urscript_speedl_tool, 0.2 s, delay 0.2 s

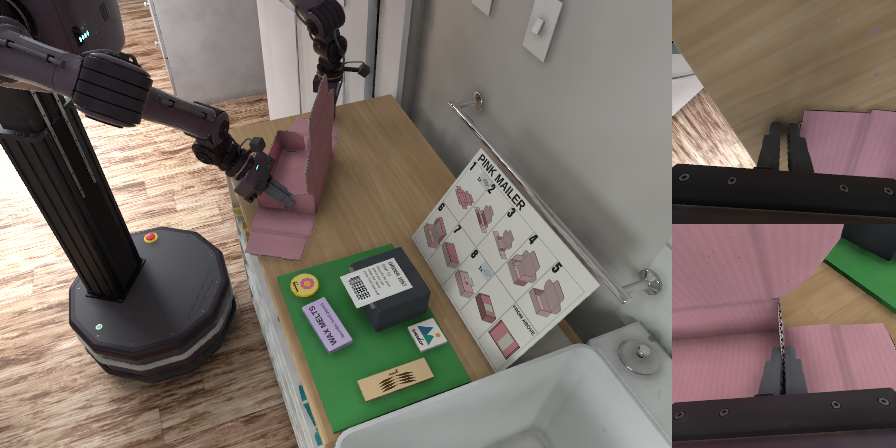R -105 847 844, 75 65 -14, -18 0 -98, 2. L -13 873 1200, 0 100 1, -17 1 -98, 7. Base. Camera 885, 0 74 67, 100 0 0

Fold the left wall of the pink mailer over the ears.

speedl(in_tool([0.000, 0.000, 0.000, 0.00, 0.00, 0.00]), a=5) # right
rq_move(253) # right
speedl(in_tool([-0.002, 0.013, -0.062, 0.00, 0.00, 0.00]), a=5) # left
rq_move(213) # left
set_base([0.000, 0.000, 0.00])
